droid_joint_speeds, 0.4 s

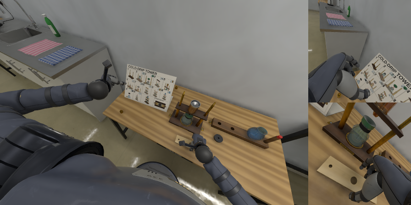R joints 0 33 -47 113 -10 -67 61, 389 -142 740, 0 0 -100, 100 -4 0, 47, tips 15 4 124, 15 89 125, 6 44 74, -10 40 66, -21 39 60. L joints 3 82 -20 139 13 -80 153, 478 380 1051, 74 -20 -65, -26 -97 0, 46, tips 15 -5 124, 15 -88 125, 6 -43 74, -10 -40 66, -22 -39 60. Torso joints 749. Base. Camera 119 26 1452, 56 21 -80, 35 -94 0

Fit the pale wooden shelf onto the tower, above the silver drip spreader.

[-0.02, -0.06, -0.02, -0.18, -0.09, 0.13, 0.04, 0.61, 0.000, 0.009, 0.000, 0.000, -0.012, 0.000, 0.000, 0.000, 0.000, 0.000, 0.000, 0.000, 0.000, 0.000, 0.000, 0.00, 0.00, 0.00, 0.00, 0.00, 0.00, 0.00, 0.52, 0.000, 0.000, 0.000, 0.000, 0.000, 0.000, 0.000, 0.000, 0.000, 0.000, 0.000, 0.000, 0.000, 0.000, 0.000, 0.000, 0.000, 0.000, 0.000]
